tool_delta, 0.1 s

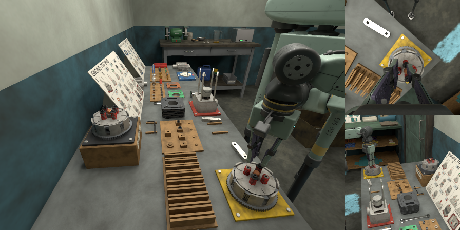R 235 320 324, 0 100 0, 69 0 -72, 20. Base. Camera 431, 0 51 86, 100 -1 0

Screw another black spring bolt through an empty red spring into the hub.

R501457490500500472500 B500500500
